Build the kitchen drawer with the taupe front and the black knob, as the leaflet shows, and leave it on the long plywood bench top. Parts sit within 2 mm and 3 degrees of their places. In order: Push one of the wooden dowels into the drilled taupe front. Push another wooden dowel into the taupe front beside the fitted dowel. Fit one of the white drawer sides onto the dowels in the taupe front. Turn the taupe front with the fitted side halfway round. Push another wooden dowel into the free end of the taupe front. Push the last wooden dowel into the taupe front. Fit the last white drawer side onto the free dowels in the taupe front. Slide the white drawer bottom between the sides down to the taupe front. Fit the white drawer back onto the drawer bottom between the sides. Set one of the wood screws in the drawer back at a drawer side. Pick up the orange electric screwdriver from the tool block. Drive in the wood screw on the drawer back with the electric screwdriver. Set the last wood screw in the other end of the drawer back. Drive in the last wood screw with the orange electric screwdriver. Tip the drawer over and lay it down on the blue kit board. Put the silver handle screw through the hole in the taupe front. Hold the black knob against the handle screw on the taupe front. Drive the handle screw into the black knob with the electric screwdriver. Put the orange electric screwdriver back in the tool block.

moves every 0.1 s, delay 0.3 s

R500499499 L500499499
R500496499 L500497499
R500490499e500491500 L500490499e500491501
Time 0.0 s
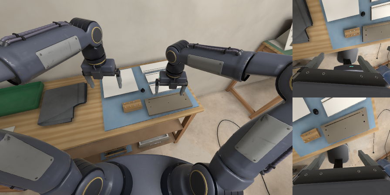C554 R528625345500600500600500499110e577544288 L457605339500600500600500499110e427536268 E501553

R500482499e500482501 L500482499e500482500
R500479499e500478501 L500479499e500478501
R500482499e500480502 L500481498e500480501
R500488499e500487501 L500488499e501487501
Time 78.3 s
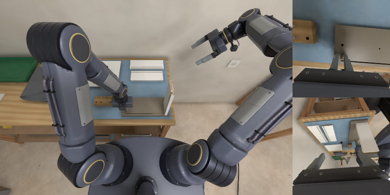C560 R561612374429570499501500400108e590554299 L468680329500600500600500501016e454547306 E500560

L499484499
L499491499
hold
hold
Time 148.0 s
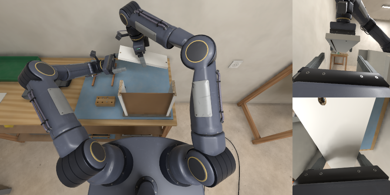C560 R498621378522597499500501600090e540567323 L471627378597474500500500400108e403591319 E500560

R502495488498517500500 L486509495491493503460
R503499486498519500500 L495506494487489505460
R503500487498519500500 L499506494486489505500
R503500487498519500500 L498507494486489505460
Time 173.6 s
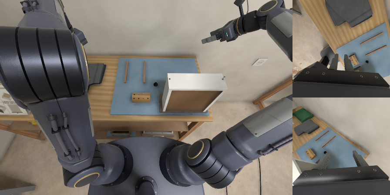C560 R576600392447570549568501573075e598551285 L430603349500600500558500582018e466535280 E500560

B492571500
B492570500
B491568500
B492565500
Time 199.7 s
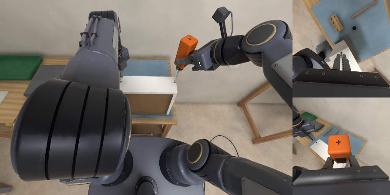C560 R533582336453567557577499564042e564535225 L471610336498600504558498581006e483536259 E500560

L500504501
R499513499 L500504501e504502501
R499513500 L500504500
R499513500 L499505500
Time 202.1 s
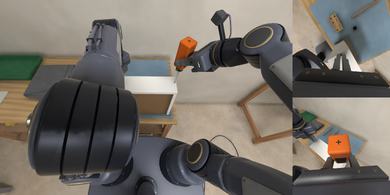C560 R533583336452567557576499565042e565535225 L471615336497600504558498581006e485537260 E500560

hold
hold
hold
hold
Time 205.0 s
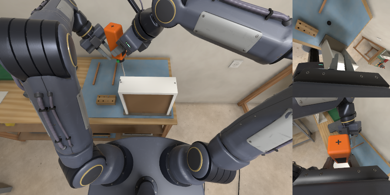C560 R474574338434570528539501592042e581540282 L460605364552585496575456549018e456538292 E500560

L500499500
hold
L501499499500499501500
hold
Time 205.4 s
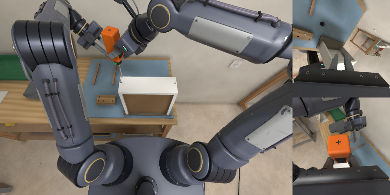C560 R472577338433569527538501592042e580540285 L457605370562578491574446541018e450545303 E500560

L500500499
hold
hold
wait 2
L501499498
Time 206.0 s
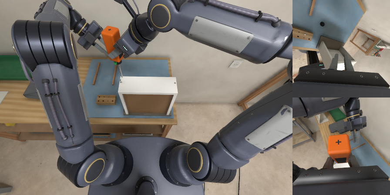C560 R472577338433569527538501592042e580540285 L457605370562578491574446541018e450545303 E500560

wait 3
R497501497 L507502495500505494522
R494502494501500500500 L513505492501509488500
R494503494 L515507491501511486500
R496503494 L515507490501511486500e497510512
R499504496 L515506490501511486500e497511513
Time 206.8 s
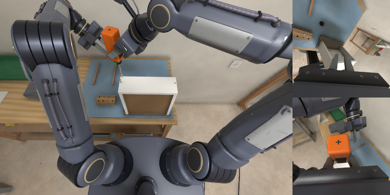C560 R472577338433569527538501592042e580540285 L458605369564576490573444539018e449545304 E500560

R500504498 L515506490501511485500e491511512
R501504499 L514506490501511486500e486510511
R502506499 L514506490501511486500e484511511
R503508499 L514507491501511486500e485513512
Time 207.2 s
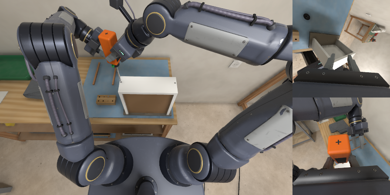C560 R470579336433569528538500592042e579540285 L465608366576562479565429527040e447549308 E500560

R503508498 L513507491501511486500e486515512
R502509498 L513506490501511487500e487515512
R501509499 L513506490501511486500e487517513
L513505491501511486500e488518513
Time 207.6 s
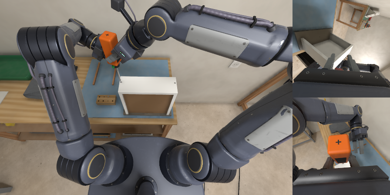C560 R470579336432568528538500592042e580540284 L471612362583545467552416516040e441553312 E500560

R501510499 L512506491500511486500e489520514
L512506491501511486500e490521514
L512506490501511486500e491522513
R501510499 L512506490501511487500e492524514
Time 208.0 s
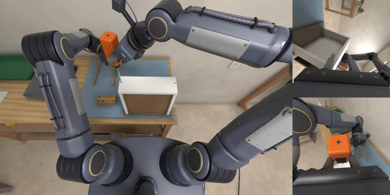C560 R470579336432567529538499592042e580540284 L477614359584528453536407507040e435560318 E500560

L512506491501511487500e492525513
L512506490501510487500e490526512
R501510499 L511505490500509488500e489525510
L512503487500506493500e490515505
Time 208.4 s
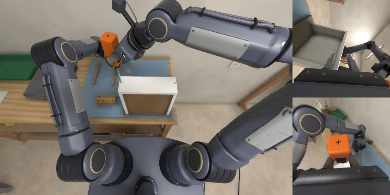C560 R470580336432567529538499592042e580540284 L482617355579512440517401502040e431569323 E500560

L513501487e491504499
L508499491501500499500
R501509499 L503499496
L500500499500500500500
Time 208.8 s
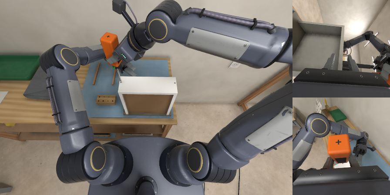C560 R470580336432567528538499593042e580540284 L487620350572500430500400500040e427579327 E500560

R501509499
hold
L500499499
hold
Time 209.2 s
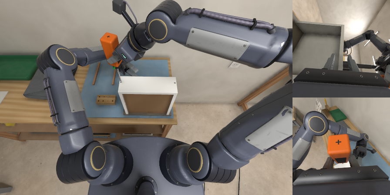C560 R470580336432567528538499593042e580540284 L489620348571500430499400500040e426578327 E500560

hold
hold
R501509499
R501511499
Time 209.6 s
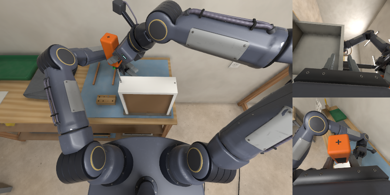C560 R470581336432567528538499593042e580540284 L489620348571500430500400500040e426578326 E500560

hold
R501511499
hold
R501511499
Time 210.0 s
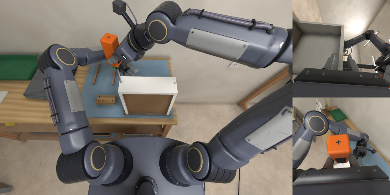C560 R470581336432567528538499593042e580540284 L489620348571500430500400500040e426578327 E500560

R501511499
R501511499
hold
R501511499
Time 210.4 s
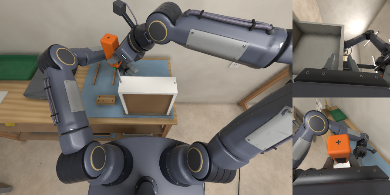C560 R470581336432567528538499593042e580540284 L489620348571500430500400500040e426578327 E500560

R501511499
R501511499
R501512499
hold
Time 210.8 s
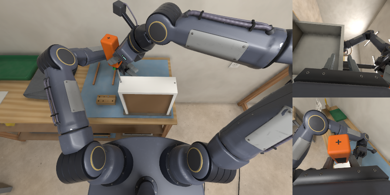C560 R470582336432567528538499593042e580540284 L489620348571500430500400500040e426578327 E500560

hold
R501512500
hold
hold
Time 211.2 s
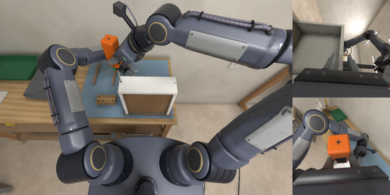C560 R470582336432567528537499593042e580540284 L489620349571500430500400500040e426578327 E500560

R501512499
hold
R501512499
hold
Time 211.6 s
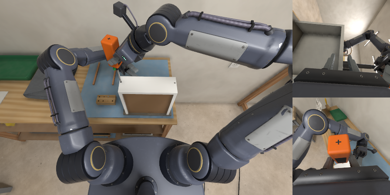C560 R470582336431567528537499593042e580540285 L489620349571500430500400500040e426578327 E500560

R501512500
hold
R501512499
R501512499
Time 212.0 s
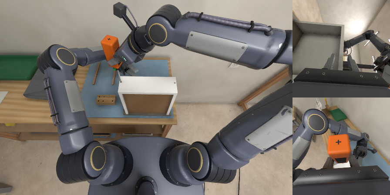C560 R470582336431567528537499593042e580540285 L489620349571500430500400500040e426578327 E500560

R501512499
hold
R501513499
hold
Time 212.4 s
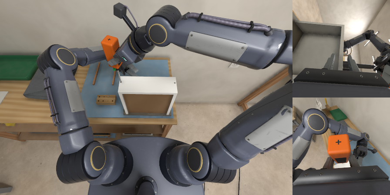C560 R470583336431567528537499593042e580540285 L489620349571500430500400500040e426578327 E500560

hold
R501513500
hold
hold
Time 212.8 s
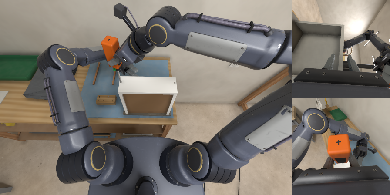C560 R470583336431567528537499593042e580540285 L489620349571500430500400500040e426578327 E500560

R501513499
R501513499
hold
R501513500
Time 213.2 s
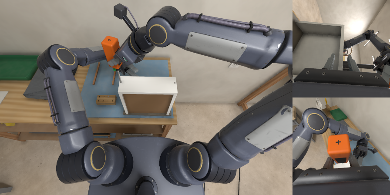C560 R470583336431567528537499593042e580540285 L489620349571500430500400500040e426578327 E500560

hold
R501513499
hold
hold
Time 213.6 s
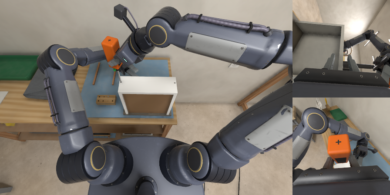C560 R470583336431567528537499593042e580540285 L489620349571500430500400500040e426578327 E500560

hold
hold
R501513500
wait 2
R500505500 L508499491
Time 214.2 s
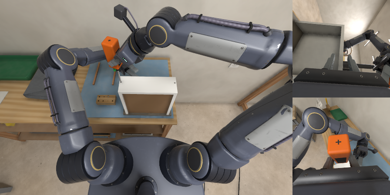C560 R470584336431567528536499593042e581541285 L489620349571500430500400500040e426578327 E500560

R499497500 L516499483
R498489500 L520499478500501500500
R499480499 L520499479
R501470499500501500500e498499502 L518499481
R504466499499502501500 L515499484500500501500
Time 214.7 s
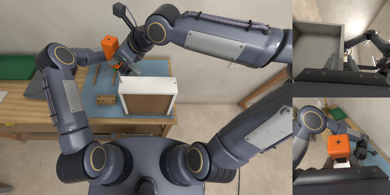C560 R470583336433569528538500592042e580540285 L494620344571500430500400500040e426576325 E500560

R513478502495505501500 L512500487
R522493503491509502500 L510500489
R529504505488512503500 L506500493
R532508506487513503500
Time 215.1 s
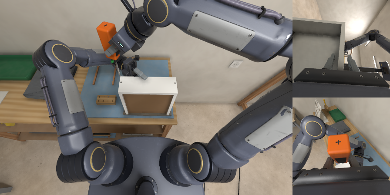C560 R471571337434569528540502591042e579540285 L501619337571500429500400500040e428572324 E500560

R532510506487513503500
R531510505488513503500
R531509505487513502500
R529508504488512502500
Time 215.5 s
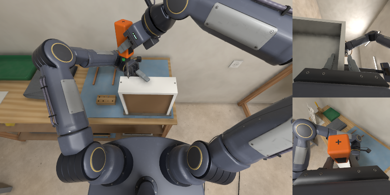C560 R483573339436572527555520581042e583539278 L503619335571500429500400500040e428571323 E500560

R519505503492508502500
hold
hold
L500500499500500500460
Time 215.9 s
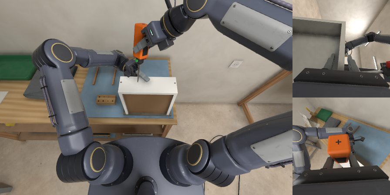C560 R496577342438574525568535565042e585538270 L503620335571500429500400500040e428571323 E500560

hold
hold
hold
hold
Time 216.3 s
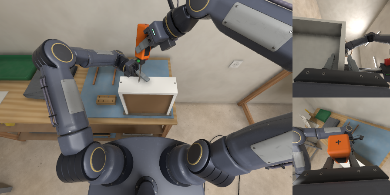C560 R496578342438574525568536564042e585538269 L503620335571500429500400500040e428571323 E500560

hold
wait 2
R513503501495506501500 L499495501502497500500
R527508504489511502500 L499491502503494500500
R533510505487513503500 L499486502506489501500
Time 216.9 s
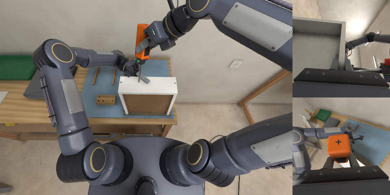C560 R496578342438574525568536564042e585538269 L503620335571500429500400500015e428571323 E500560

R532509504487514503500 L499483499508485500500
R531509504487514502500 L499481500508483500500
R531509504487513502500 L500483503508484501500
R531509505487513503500 L502487507508485502500
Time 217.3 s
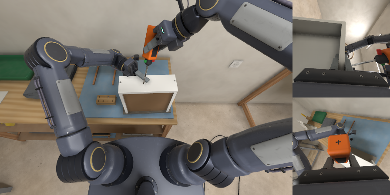C561 R505581344439576523574545550042e585537265 L503618335577505436502400495015e426567319 E500560

R533510506487513503500 L503490511509484502500
R531509505487513503500 L503492512508485502500
R532509505487513503500 L502493514508484503500
R531509505487513502500 L501495514508484504500
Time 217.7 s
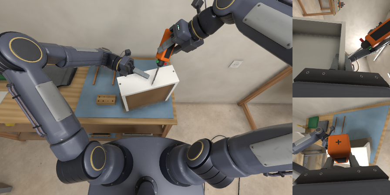C560 R519585347440578520580555524042e586537263 L503612338591514460508402483015e420555307 E500560

R531509505487513502500e510506507 L500497514508484505500
R531509505488513502500 L500499514508484505500
R531509504487513503500 L499501513508484506500
R530508504487513503500 L498503511507485506500
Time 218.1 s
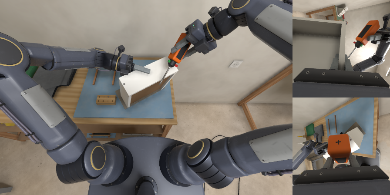C560 R532590349441579515580560497042e587538264 L504610344596522486518405475015e419549298 E500560

R530508504487513503500 L497505510507485507500
R530508505488513502500 L497507509507485507500
R531509505487514502500 L498508508507484508500
R531509505487513502500 L500510507506484508500
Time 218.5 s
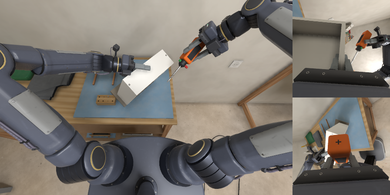C560 R546594352440579511574560469042e591540267 L504612350594530513533409473015e419544290 E500560

R530509505487513503500 L501511507505484509500
R527508504488512503500 L503512507504486509500e511499504
R525507504490511502500 L505513507503488508500e522495506
R524506504490510501500 L507513507503489508500e535492506
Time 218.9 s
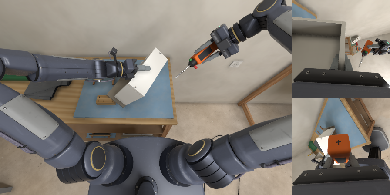C560 R559598355439579508563554444042e595543272 L503617355584538538549416476015e419542285 E500560

R525506503490511502500 L509514509503488509500e547491505
R525506503490511502500 L510513510503487510500
R522506503491510502500 L509512511502488509500
R519505503491508502500 L508511511501490508500e558497497
